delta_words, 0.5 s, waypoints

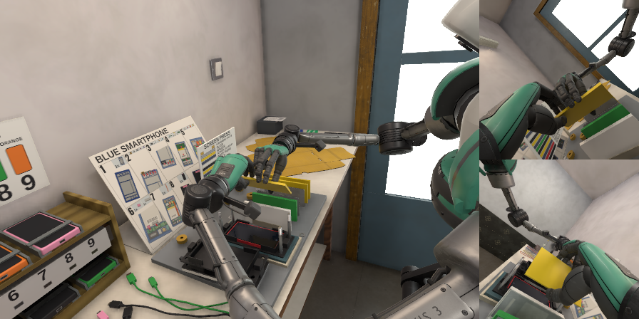R 41 345 654, -38 67 -64, -30 -74 -60, 60, tips 16 10 124, 23 85 125, 6 85 125, -10 41 57, -22 41 52. L -10 323 650, 24 65 72, -34 76 -56, 8, tips 15 -36 124, 24 -59 125, 6 -59 125, -10 -43 56, -22 -42 51. Base. Camera 494, -3 38 92, 100 9 0

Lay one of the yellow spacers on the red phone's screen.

R right 0 close 15t503536492i499481498m500483497r500500500l500501499 L left 4 up 8 near 11 tipaway 0 open 9t500506500i500496500m500496500r500502508l500502506 B500500500
